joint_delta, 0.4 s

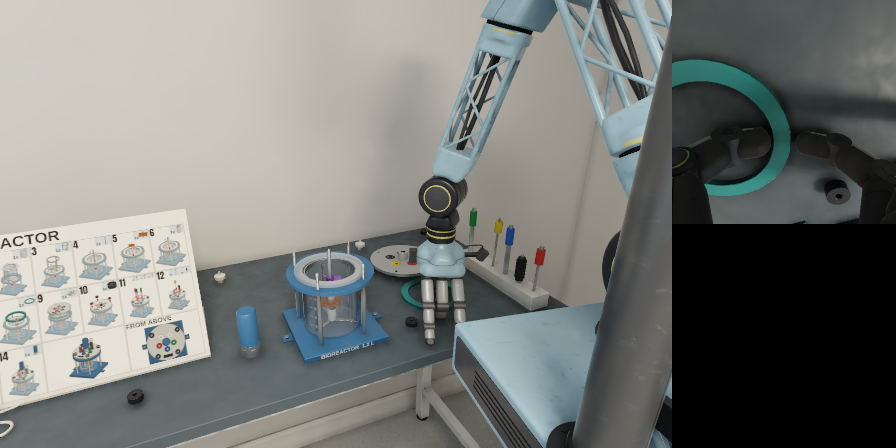R joints 1 29 20 138 -33 18 -116, 468 123 3, 0 0 -100, -96 27 0, 22, tips 0 -24 157, 30 124 157, 0 21 160, -30 121 160. Torso joints 452. Base. Camera -278 473 535, 92 -15 -37, -18 -98 -4

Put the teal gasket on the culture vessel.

R496501497501498498503490t500505500i500500500m500494500r500504497 B500500500
